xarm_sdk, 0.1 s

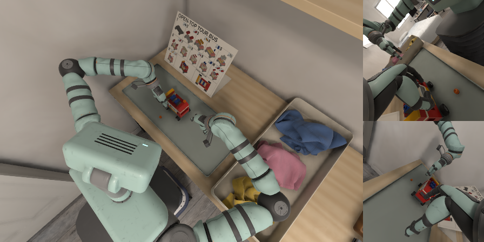R 457 25 163, 1 1 -100, 3 100 1, 53, tips 13 -5 105, 13 84 105, 5 36 62. L 425 251 123, 0 -1 -100, 1 100 -1, 15, tips 14 -20 91, 14 -58 91, 5 -37 62. Base. Camera 228 -146 897, 24 31 -92, 72 -69 -4
right.set_servo_cartesian([457.1, 25.2, 163.0, 179.3, 0.3, 178.1])
right.set_gripper_position(555)
right.move_thumb(12.9, -5.3, 104.8)
right.move_index(13.1, 83.5, 105.0)
right.move_middle(5.2, 36.4, 62.1)
left.set_servo_cartesian([425.4, 251.4, 122.8, -179.3, 0.3, 179.3])
left.set_gripper_position(155)
left.move_thumb(14.1, -20.3, 90.6)
left.move_index(14.1, -58.4, 91.4)
left.move_middle(5.4, -36.9, 62.1)
base.move(0.0, 0.0, 0.0)

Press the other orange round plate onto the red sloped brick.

right.set_servo_cartesian([444.3, -23.3, 162.6, 179.9, 0.1, 177.6])
right.set_gripper_position(556)
right.move_thumb(13.0, -4.6, 105.3)
right.move_index(12.7, 84.2, 105.6)
right.move_middle(5.2, 36.4, 62.2)
left.set_servo_cartesian([404.6, 253.2, 86.1, -178.8, 0.0, 179.8])
left.set_gripper_position(157)
left.move_thumb(14.5, -20.3, 91.2)
left.move_index(14.1, -58.6, 91.6)
left.move_middle(5.4, -36.8, 61.3)
